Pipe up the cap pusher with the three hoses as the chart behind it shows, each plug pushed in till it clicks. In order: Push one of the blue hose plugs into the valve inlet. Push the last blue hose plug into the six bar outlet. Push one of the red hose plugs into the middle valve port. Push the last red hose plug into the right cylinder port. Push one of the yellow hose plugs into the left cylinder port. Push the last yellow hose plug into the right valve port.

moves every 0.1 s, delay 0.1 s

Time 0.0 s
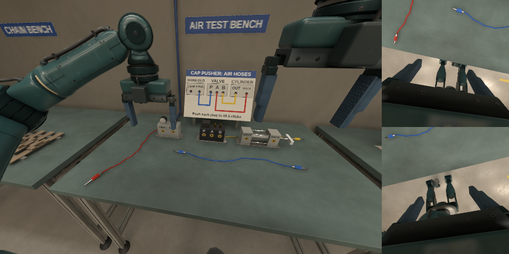C531 R542525294500600500599500485110e604505270 L471547329501600500599499485110e407526307

hold
B505502505
B517507516
B530512527
B535515532
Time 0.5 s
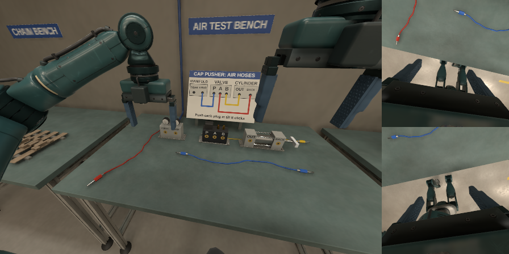C531 R542525294500600501599500485110e604505268 L471547329501600500599500485110e408526308

B530513528
B516507515
hold
hold
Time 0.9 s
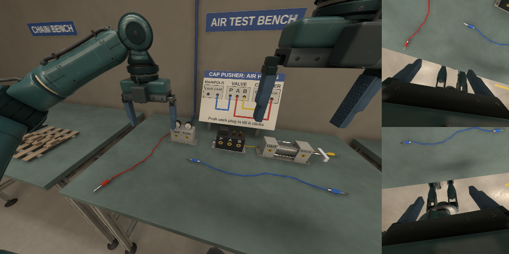C531 R542525294501600500599499485110e604505269 L471548329501600500599499485110e408526307

hold
hold
hold
hold
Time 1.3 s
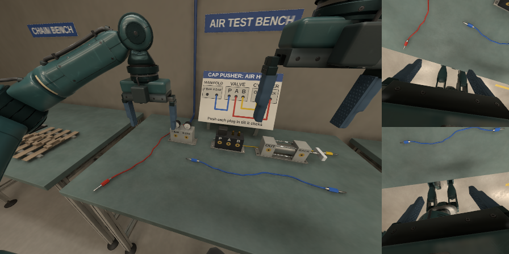C531 R542525294500600500599500485110e604505270 L471547329501600500599499485110e407526307

R504503501501502500500 L502502501501498500500
R509508504502505500493e509500490 L503506504501496500493e499496498
R519515507503510499500e516499481 L506511506502493500500e499493497
R527521509504514499489e520498474 L509514508504489500490e499492497
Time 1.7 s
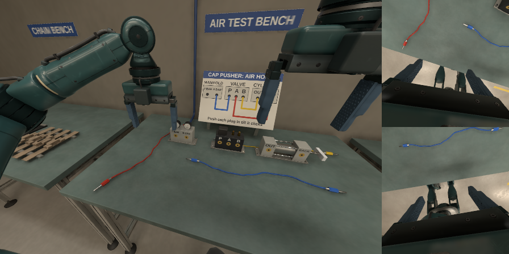C531 R545527295501600502598500480103e606505268 L472549330501600501599499489104e407525307

R532526511505517498500e522500470 L511517510506487500500e502492499
R535528511505518498494e521506474 L512519512506485500493e504492500
R536528511505518497500 L512520513506484500500e506496502
R536528512505518497493 L512521513506484500493
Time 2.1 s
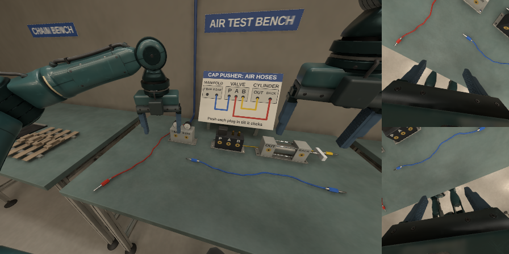C531 R559539300504600508590500456090e615506257 L477557335499600509600500510090e408522307

R536529512505519497500 L512521513506485501500
R536529511505519496493 L512521513506485501493
R536529511505519496500 L512521513506484502500
R536528511504519496494 L512520512506484502494
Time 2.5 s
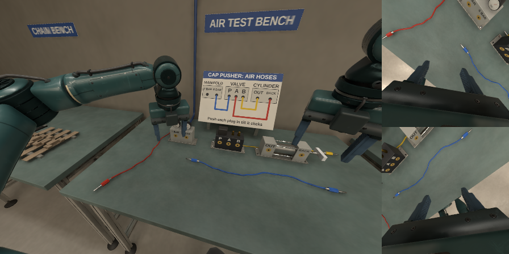C531 R574551305512598513574500433076e622514251 L482566341495598517595500532076e413523309

R537528511504519495500 L512520512506484502500
R537529511504518495493e507512491 L511521512505484502493
R536529510503518495500 L511521512505485503500
R536528510503519494493 L512520512505485504493
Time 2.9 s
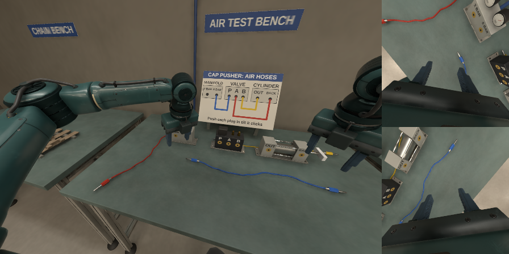C531 R589564309522597513553500415063e626520247 L487574346486597522584500554063e421525313

R536528510503519494500 L512520512505484504500
R537529509502518494494 L511520512505484503493e527505506
R536528509502518494500 L510520512505484504500e527506505
R536528509502518494493 L511520512505484504493e529507504
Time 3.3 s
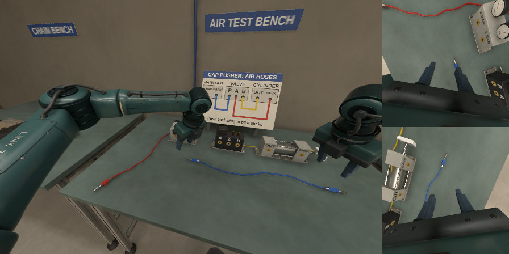C531 R605576314533594509527499404049e628525247 L492583351475594524569500572049e432528316

R536528509501518494500 L511520511504485504500
R536529508501519494493 L511520511503485505494
R535528509501518494500 L511519511503485505500
R534528508500518494495 L511519511503485505495
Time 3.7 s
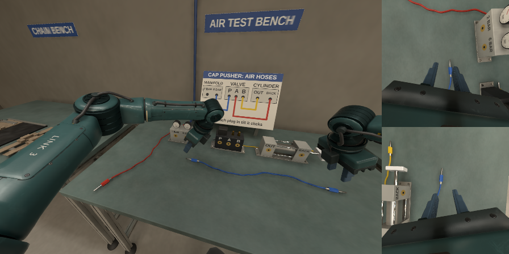C531 R620588318542591499499500400035e627529250 L496592356463591521550501587036e445532317

R532526508500517494500 L510517509503486504500
R529523507500515495500 L509515508503488504500
R520516505500511496500 L507511506502492503500
R512510502500506498500 L504506503501495502500
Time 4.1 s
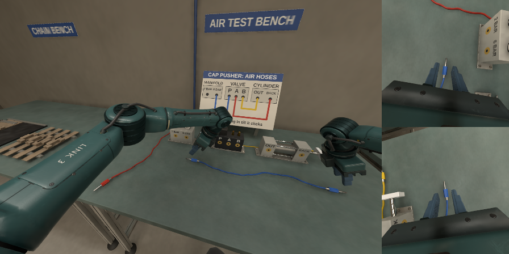C531 R634599321547587488475500403030e625533256 L500599359453587516532500595031e459538316

R505505501500503499500 L501502501
R502501501500501500497 L501501501501499500497
hold
R500500500500500500500
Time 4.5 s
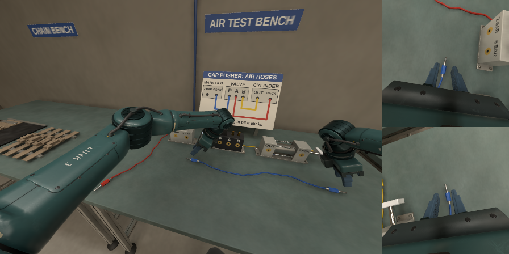C531 R636601321548587486471500404027e624534259 L501601360452586515529500596028e463540315

hold
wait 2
R499505500 L501505500
R498511500500499500500e498499504 L502511499
R496521501500498500500e498503504 L504520499499499500500
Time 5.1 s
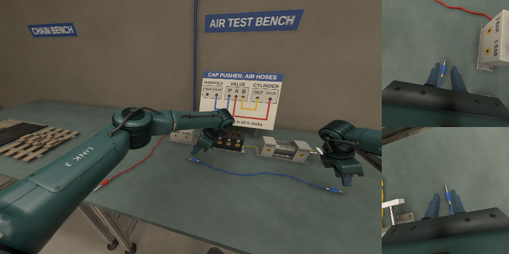C531 R636601321548587486471500404027e624535259 L501601360452586515529499596028e463541315

R495526501500498500500 L505527499
R497526500 L504526499500499500500
R499520500 L501520500
R499513500 L500513500
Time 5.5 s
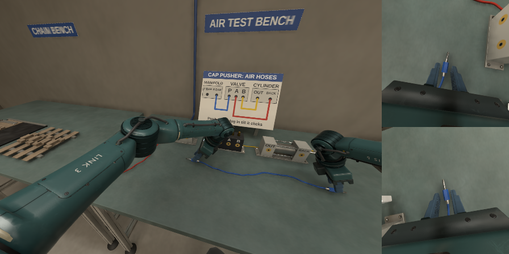C531 R634611321548587486473500404027e623537261 L503611359452586513527501596028e467547314

R500508500 L500509500
hold
R500502500 L500502500
hold
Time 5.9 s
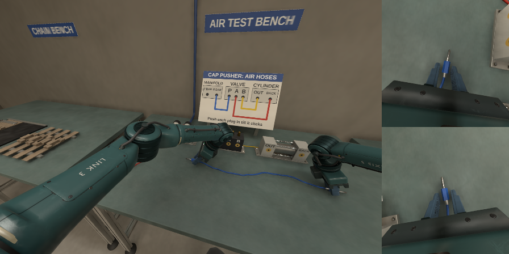C531 R634615322548587486473500404027e623539262 L503615360451586513527500596028e468550314

hold
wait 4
R500501500500500500473 L500501500500499500473
hold
hold
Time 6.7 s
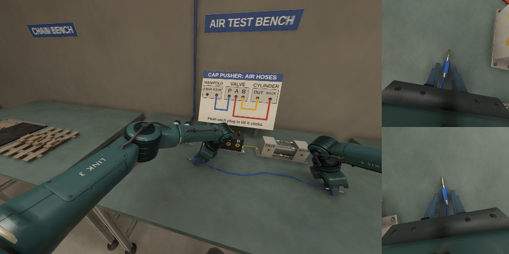C531 R634615322548587486473500404027e623539262 L503616360452586513527500596024e468550314

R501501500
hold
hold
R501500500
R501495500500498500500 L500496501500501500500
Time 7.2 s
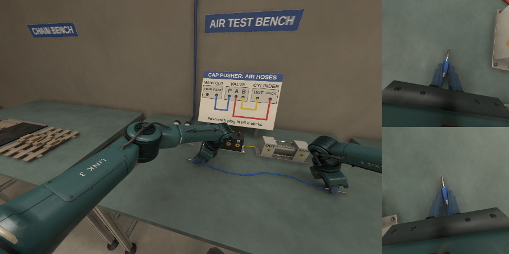C531 R634615322548587486473500404015e623539262 L503616360451586513526500597015e468550314

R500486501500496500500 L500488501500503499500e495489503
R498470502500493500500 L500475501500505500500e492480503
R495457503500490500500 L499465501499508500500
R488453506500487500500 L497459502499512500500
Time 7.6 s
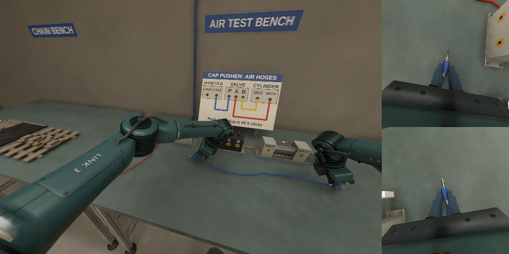C531 R634607322549587490481500402015e624536260 L503609360453587516532500595016e466546315

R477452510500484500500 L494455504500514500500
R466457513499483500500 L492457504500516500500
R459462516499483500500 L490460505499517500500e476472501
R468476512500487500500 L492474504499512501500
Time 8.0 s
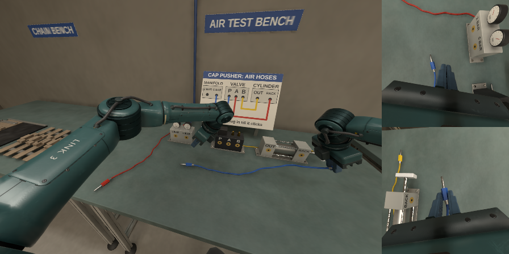C531 R623588326550587502504500400015e624529257 L501590362458587526552500585000e457534316

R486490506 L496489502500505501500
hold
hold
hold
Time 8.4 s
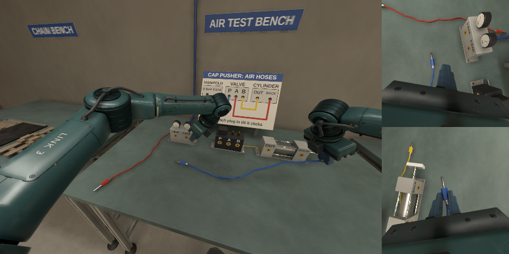C531 R617583329550587506513500401015e622526259 L499585362459587529559500581000e453529316

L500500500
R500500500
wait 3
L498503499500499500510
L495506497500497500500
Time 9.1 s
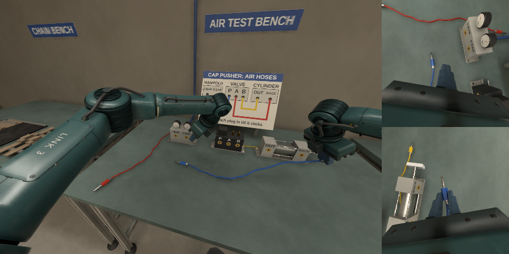C531 R617583329550587506513500401015e622526259 L499585362459587529558500581000e453529316

L491512495500493500500
L488517493500490500509
L484523491500487500500
L482526489500485500507
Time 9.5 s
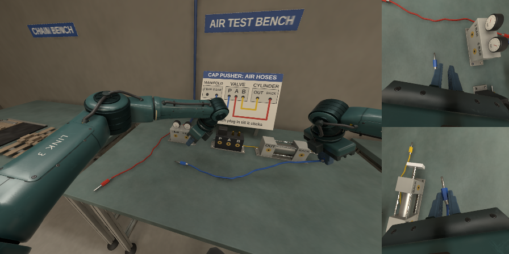C531 R617583329550587506513500401015e622526259 L496590360457587525551500586019e451532317

L483524489500486500500
L486520491500488500503
L490514494500492500500
L494508496500495500500
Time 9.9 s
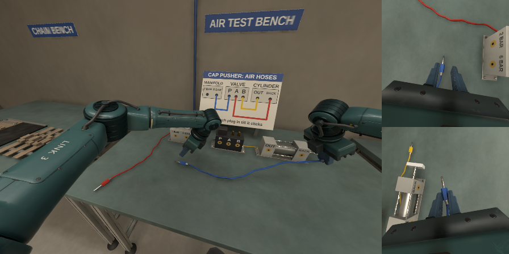C531 R617583329550587506513500401015e622526259 L489600356453587516532500595029e447538318

hold
L499502500
L500501500
hold
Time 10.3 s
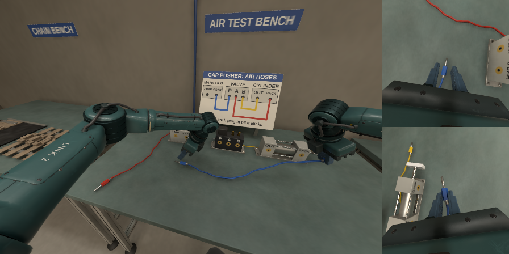C531 R617583329550587506513500401015e622526259 L487602355452587514528500596029e446539318

hold
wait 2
L501505500500499500500
L503511500e506504500
L505519501500499500500e507507499
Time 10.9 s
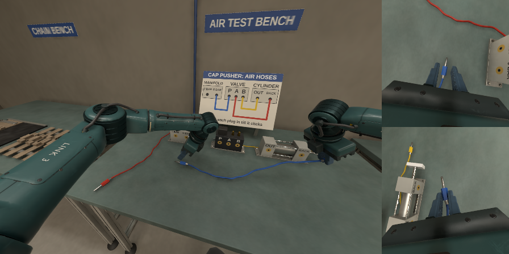C531 R617583329550587506513500401015e622526259 L487603355452587514527500596029e446539318

L506524501
L504524500500499499500
L502519500
L501513500
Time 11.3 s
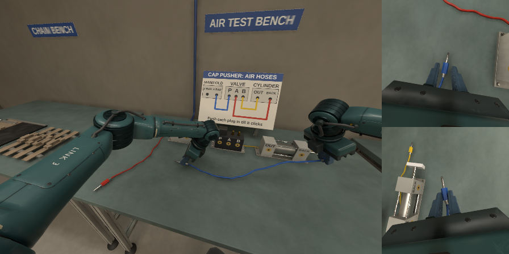C531 R617583329550587506513500401015e622526259 L489612355452587513526500597029e450544318

L500508500
hold
L500501500
L500501500
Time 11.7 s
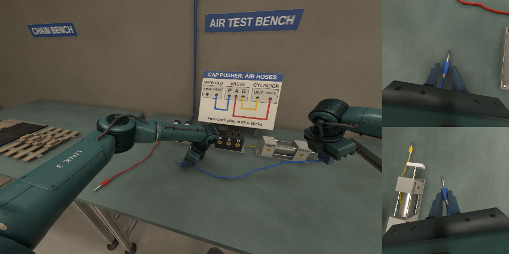C531 R617583329550587506513500401015e622526259 L489615355452587513526500597029e450546318

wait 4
L500501500500500500472
hold
hold
hold
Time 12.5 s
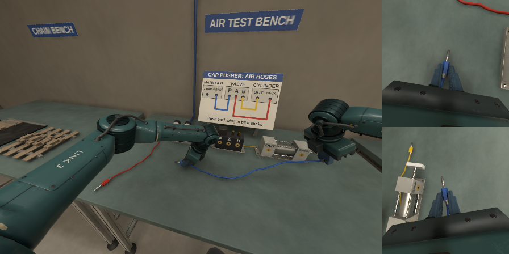C531 R617583329550587506513500401015e622526259 L489615355452587513526500597016e451546318

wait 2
R497499501500499500500 L500498501500501500500
R492497503500497500500 L500492501500502500500
R484493506500495500500 L499480501501505500500
R475490509500492500500 L499467501500508500500
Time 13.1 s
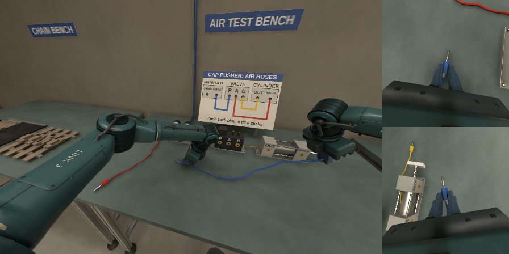C531 R615582329550587507515500401015e622526259 L489614355452587513527500596015e450545318

R467487512500489500500 L499456502500511500500e489471500
R461485514500487500500 L498451504500514500500e486466498
R458484515500486501500 L497452506500517501500
R456484515500486501500 L495457507499518501500
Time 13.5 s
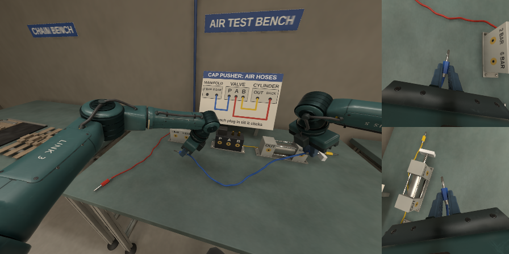C531 R602577334548586515529500404015e618523265 L489597357455587522543499590015e445534318

R455483516500485500500 L494463509499518500500
R455483516500485500500 L494468510500518500500
R456483516500486500500e478486517 L493472510500518500500
R456483516500486501500 L493474510500518500500
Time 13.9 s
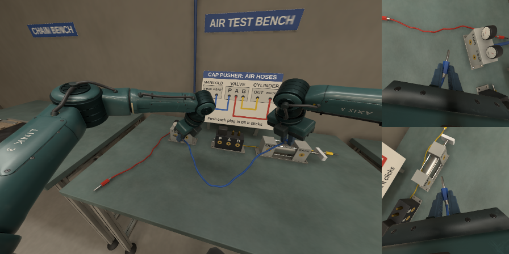C531 R583570341544586525549500413015e610519273 L487580360462587533565500576015e437525316

R454483516500485501500 L493476510500519500500
R455484516500485500500 L493477510500519500500
R455487516500485500500 L493477510500518500500e482489493
R455490516500485500500 L493477511500518500500e481489492
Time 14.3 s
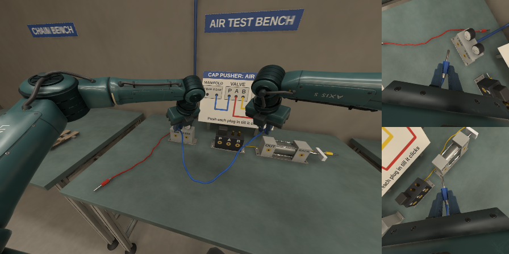C531 R564563347537587533567500426015e600514280 L483570364473587542584500554015e429521314

R456498516500484500500 L495480510500518500500
R459509516500484500500 L496487510500518500500
R464520516501485501500 L499498509500519500500
R470528515501487501500 L502512509500519500500
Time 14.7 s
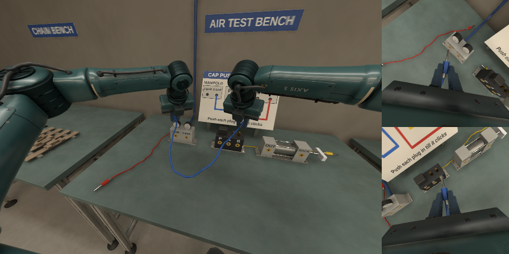C531 R546562354529587541582499443015e589514287 L481561369485586548595499530015e421518311

R476533513500488500500 L506525508500518500500
R481536511500489500500 L509536507499517500500
R485537509500491500500 L511542506500515500500e497519504
R488539508500492500500 L511545504500513500500e499519504
